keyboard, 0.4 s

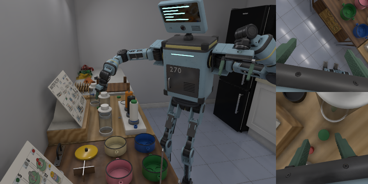R -322 542 1397, -31 94 13, 39 0 92, 57. L 453 199 811, -28 90 -34, -79 -1 62, 110. Base. Camera 654, 0 33 94, 100 -1 0

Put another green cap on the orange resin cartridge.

R> a6 f54 w2
